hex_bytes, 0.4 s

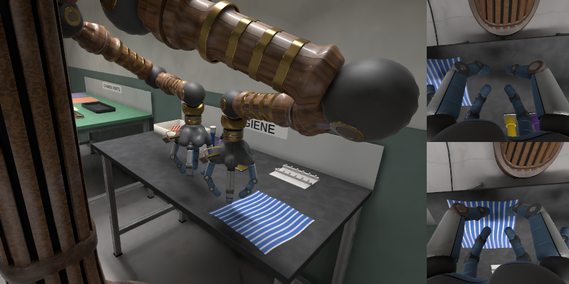R 62 420 724, 0 100 0, 9 0 100, 56, tips 0 -38 179, 38 0 179, 0 38 179, -37 0 179. L -66 420 881, 0 100 0, -100 0 10, 55, tips 0 38 179, 37 0 179, 0 -37 179, -37 0 179. Base. Camera 529, 1 33 94, 100 -2 0

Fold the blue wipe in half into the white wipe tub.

7FB80D802800800800B6E8008008008008008008008008008008008007FA800801800800800B718008008008008008008008008008008008007F83C27FE
